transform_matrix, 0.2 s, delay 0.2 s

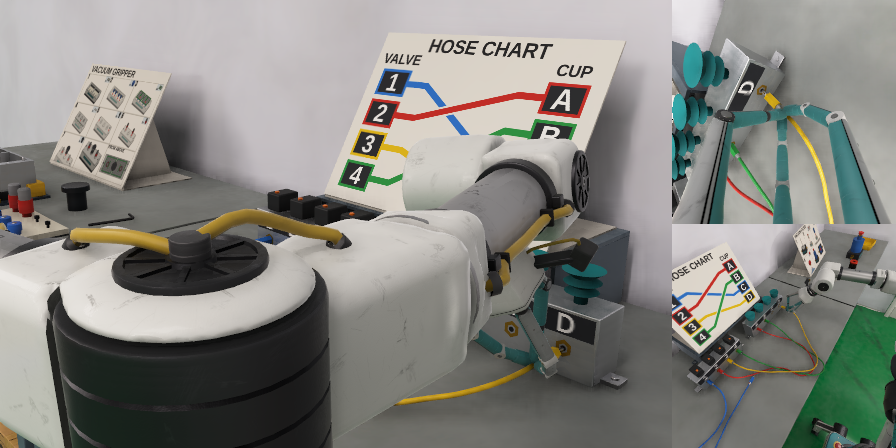R 637 -469 864, 62 2 -79, -79 -1 -62, 0, tips 0 -2 196, 6 1 200, -6 0 200. Base. Camera -21 -803 1230, 69 67 -29, 70 -71 1
matrix: 0.021 -0.788 0.615 0.637 -1.000 -0.011 0.020 -0.469 -0.009 -0.616 -0.788 0.864; gripper: 0.000; thumb: 0.000 -0.002 0.196; index: 0.006 0.001 0.200; middle: -0.006 0.000 0.200
base: 0.000 0.000 0.000

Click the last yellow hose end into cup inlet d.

matrix: 0.021 -0.773 0.634 0.651 -1.000 -0.019 0.011 -0.470 0.003 -0.634 -0.773 0.863; gripper: 0.076; thumb: 0.000 0.030 0.178; index: -0.045 -0.026 0.164; middle: 0.044 -0.025 0.165
